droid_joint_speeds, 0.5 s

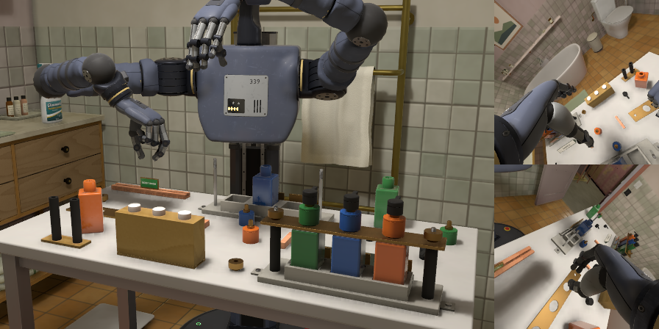R joints 88 63 -79 114 117 -71 -43, 432 -186 994, 1 0 -100, -1 100 0, 20, tips 15 30 124, 23 64 125, 6 65 126, -10 40 66, -21 39 60. L joints 116 17 -78 84 85 -88 49, 546 -18 1213, 0 0 -100, -94 34 0, 96, tips 15 12 123, 21 -106 124, 4 -106 125, -13 -107 122, -28 -104 102. Torso joints 643. Base. Camera 1655 211 1277, -96 -13 -24, -13 99 0

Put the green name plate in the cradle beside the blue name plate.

[-0.20, 0.06, -0.02, 0.16, 0.24, -0.50, -1.13, 0.79, 0.000, 0.000, 0.000, 0.000, 0.000, 0.000, 0.000, 0.000, 0.000, 0.000, 0.000, 0.000, 0.000, 0.000, 0.000, 0.01, 0.00, 0.00, -0.01, 0.00, -0.01, -0.01, 0.00, 0.000, 0.000, 0.000, 0.000, 0.000, 0.000, 0.000, 0.000, 0.000, 0.000, 0.000, 0.000, 0.000, 0.000, 0.000, -0.005, 0.000, 0.000, 0.000]
